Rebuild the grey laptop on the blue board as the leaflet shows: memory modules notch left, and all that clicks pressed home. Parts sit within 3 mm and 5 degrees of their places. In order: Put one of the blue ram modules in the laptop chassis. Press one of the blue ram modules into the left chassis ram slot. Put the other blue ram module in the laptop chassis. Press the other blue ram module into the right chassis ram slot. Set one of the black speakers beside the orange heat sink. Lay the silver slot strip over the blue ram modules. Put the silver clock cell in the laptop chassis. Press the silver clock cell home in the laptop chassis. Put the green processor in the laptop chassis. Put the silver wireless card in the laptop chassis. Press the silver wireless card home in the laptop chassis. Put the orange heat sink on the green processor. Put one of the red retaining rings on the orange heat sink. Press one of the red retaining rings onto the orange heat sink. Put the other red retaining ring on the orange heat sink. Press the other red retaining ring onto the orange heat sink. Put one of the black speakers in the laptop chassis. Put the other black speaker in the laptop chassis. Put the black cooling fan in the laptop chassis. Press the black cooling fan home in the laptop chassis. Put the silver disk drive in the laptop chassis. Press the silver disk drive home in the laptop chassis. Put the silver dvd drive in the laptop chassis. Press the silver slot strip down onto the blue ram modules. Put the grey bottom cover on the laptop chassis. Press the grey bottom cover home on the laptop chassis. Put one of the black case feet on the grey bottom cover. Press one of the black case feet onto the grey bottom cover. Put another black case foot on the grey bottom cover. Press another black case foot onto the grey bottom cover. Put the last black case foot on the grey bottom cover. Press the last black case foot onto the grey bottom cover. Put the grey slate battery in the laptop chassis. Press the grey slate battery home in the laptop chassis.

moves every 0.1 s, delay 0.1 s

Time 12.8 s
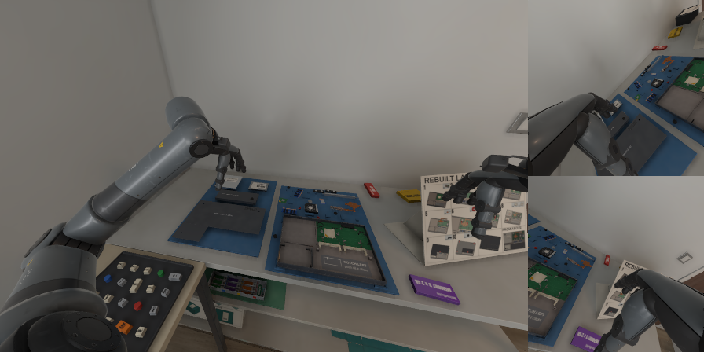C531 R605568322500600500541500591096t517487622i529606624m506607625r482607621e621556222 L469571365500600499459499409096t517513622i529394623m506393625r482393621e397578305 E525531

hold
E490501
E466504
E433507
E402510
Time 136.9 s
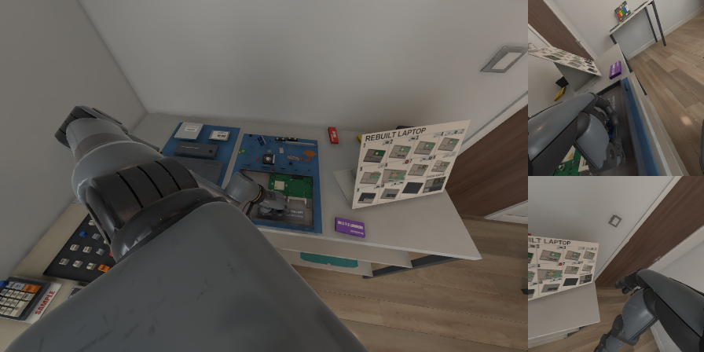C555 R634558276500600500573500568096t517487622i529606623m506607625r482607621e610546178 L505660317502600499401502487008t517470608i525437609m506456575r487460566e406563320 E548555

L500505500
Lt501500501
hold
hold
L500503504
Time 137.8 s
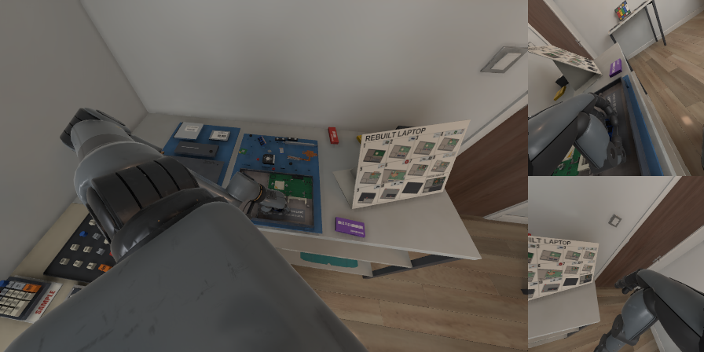C555 R634558276500600500573500568096t517487622i529606623m506607625r482607621e610546178 L506661319502600500401502487007t519469607i525437609m506456575r487460566e407565321 E548555

L500502511t498502502
L500502510
L500502509
Lt498502502
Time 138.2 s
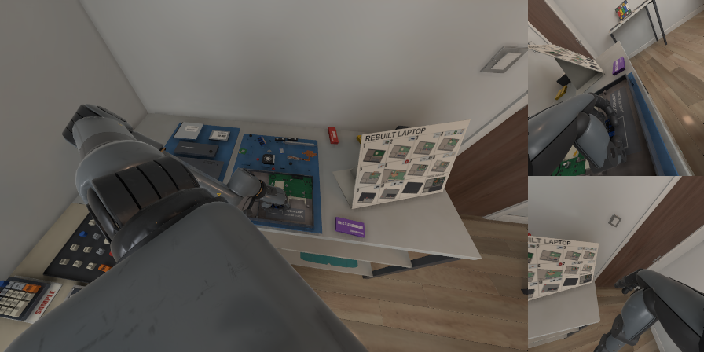C555 R634558276500600500573500568096t517487622i529606623m506607625r482607621e610546178 L506661323502600500401502487007t518469607i525437609m506456575r487460566e408563322 E548555

L499501502t498503502
L499499499t497503502
L499497497
L499494497
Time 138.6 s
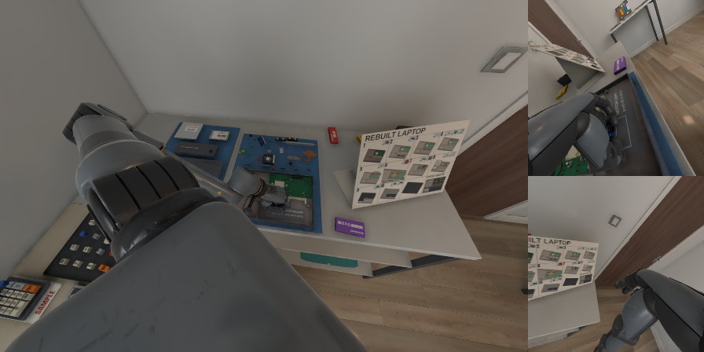C555 R634558276500600500573500568096t517487622i529606623m506607625r482607621e610546178 L506661324502600500401502487008t517470608i525437609m506456575r487460566e408563323 E548555

L500491498t500500499
Lt501499499
Lt502498498
L500500500
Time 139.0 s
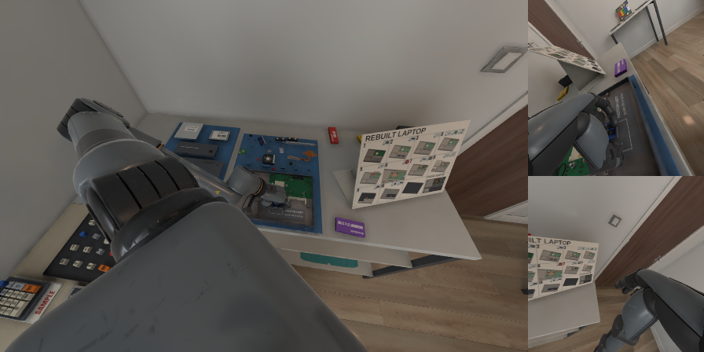C555 R634558276500600500573500568096t517487622i529606623m506607625r482607621e610546178 L506658323502600500401502487009t516472608i525437609m506456575r487460566e408561323 E548555

hold
L500499500t500503500i500497500
L500494501500496499500t500509500i501491500
L500489502501490499500t500514501i501486500
L500492502502482498500t500513503i501487502e486514480
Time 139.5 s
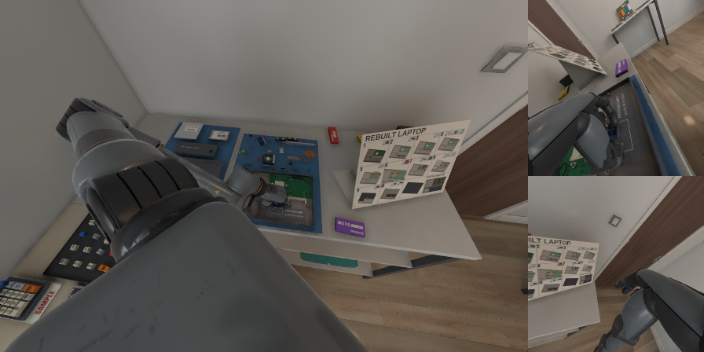C555 R634558276500600500573500568096t517487622i529606623m506607625r482607621e610546178 L506657323503600500401503485012t517473607i526434609m506456575r487460566e407560322 E548555

L500497503503475497500t500509502e485529471
L500500505503472497500
L500500505503471498500
L500500505503472498500
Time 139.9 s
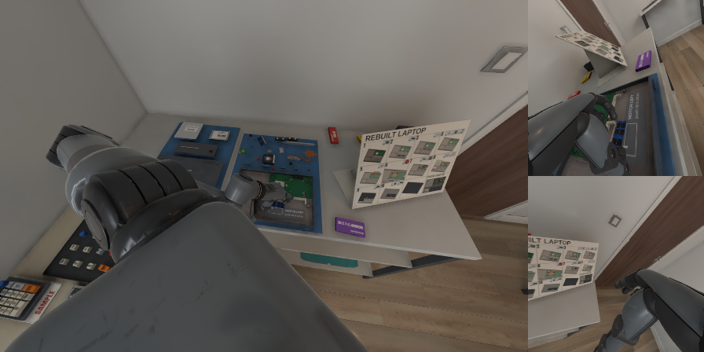C555 R634558276500600500573500568096t517487622i529606623m506607625r482607621e610546178 L506655325506600505412507452031t517486610i527421611m506456575r487460566e401571310 E548555

L501500505503472497500
L501501504503472497500
L501500504503472498500e515538468
L501500504503471498500e520536472
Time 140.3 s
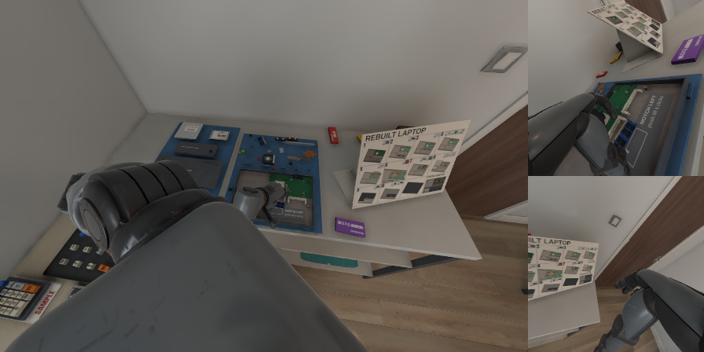C555 R634558276500600500573500568096t517487622i529606623m506607625r482607621e610546178 L506655327506599512441513420032t517487610i527421611m506456575r487460566e402588294 E548555

L501501504503472498500e523534474
L501501504503477498500
L501501503502483499500
L501501502501490499500
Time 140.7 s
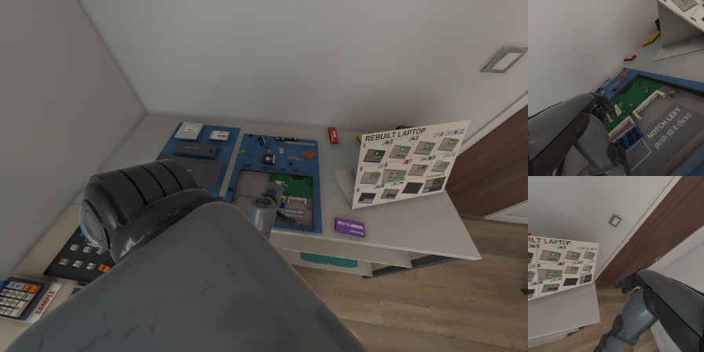C555 R634559276500600500573500568096t517487622i529606623m506607625r482607621e610546178 L506655329503598518478518404032t517487610i527421611m506456575r487460566e411603282 E548555

hold
hold
hold
hold
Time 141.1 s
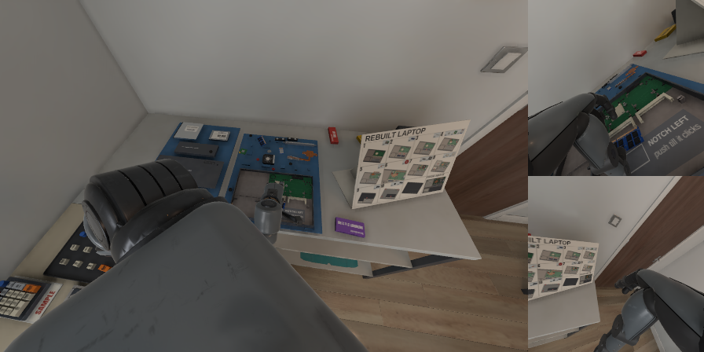C555 R634559276500600500573500568096t517487622i529606623m506607625r482607621e610546178 L506656330502598519487519403032t517487610i527421611m506456575r487460566e414606280 E548555

L502503504505499500500t500497498i500502498
L503506507509497500500t500495498i500504498
L502508506507497500500i500504498
L501508503503499500500t500496499i500504499
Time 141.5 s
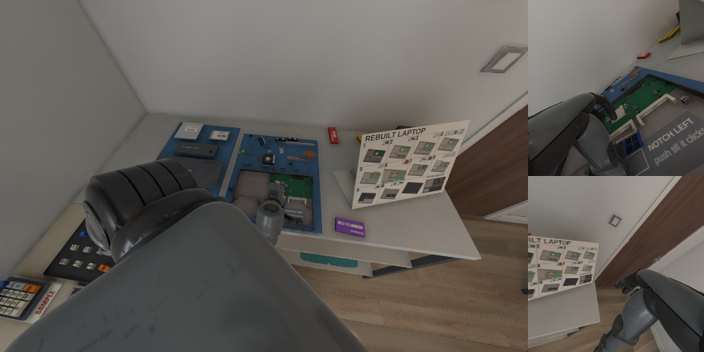C555 R634559276500600500573500568096t517487622i529606623m506607625r482607621e610546178 L507657332502596527489527404027t517483608i527424609m506456575r487460566e415607280 E548555

L501507501t500496500i499505500
L500506500
L499505500500499500500
L499505500i500502499m500500499
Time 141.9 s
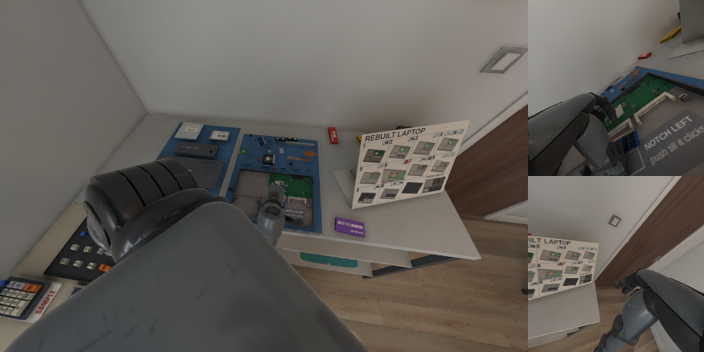C555 R634558276500600500573500568096t517487622i529606623m506607625r482607621e610546178 L507659333502596529490529405021t517479607i526429609m506456575r487460566e416608281 E548555

L498505499500498500500t501492499i499509496m500500497r500499498
L497504498500497501500t502484496i499517492r500500497
L497503497501496501500t502482495i499517492m500500497r500500497
L497502496501496500500t500506502i501492504m500500502r500500502
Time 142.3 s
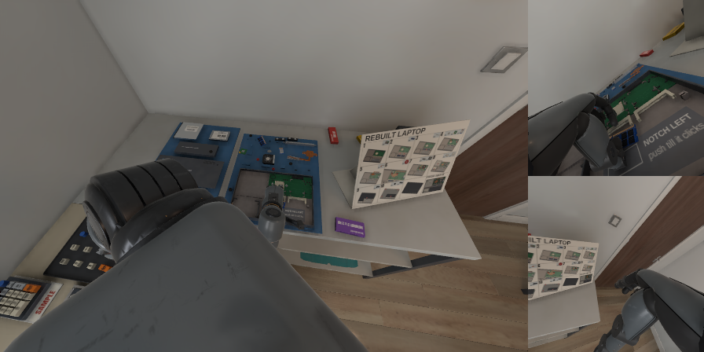C555 R634559276500600500573500568096t517487622i529606623m506607625r482607621e610546178 L506660331500596529493528404005t518469605i525441604m506456573r487460564e417608279 E548555

L497501495500497500500t499514504
L497500495500497500500t498520506
L498502495500497500500t499515503
L498502496t499510502i500499500
